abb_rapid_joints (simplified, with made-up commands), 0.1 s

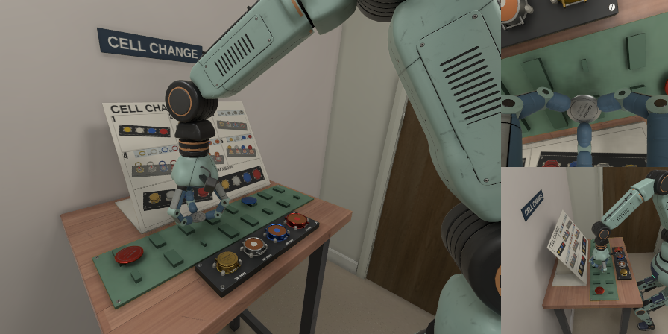R joints -21 13 102 -5 54 -22, 425 159 907, 1 0 -100, 70 71 1, 35, tips 0 -26 132, 22 12 132, -22 12 132. Torso joints 155. Base. Camera 27 396 1179, 67 -67 -31, -70 -71 3
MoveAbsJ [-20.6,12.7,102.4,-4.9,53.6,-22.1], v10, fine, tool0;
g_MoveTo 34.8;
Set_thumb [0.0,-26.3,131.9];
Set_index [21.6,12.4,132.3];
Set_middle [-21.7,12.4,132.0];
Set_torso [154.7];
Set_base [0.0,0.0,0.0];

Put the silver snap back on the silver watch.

MoveAbsJ [-20.5,5.8,112.1,-4.9,51.2,-5.1], v400, fine, tool0;
g_MoveTo 20.3;
Set_thumb [0.0,-23.8,130.6];
Set_index [18.6,10.4,130.3];
Set_middle [-17.7,9.4,130.0];
Set_base [-0.2,-0.1,0.0];
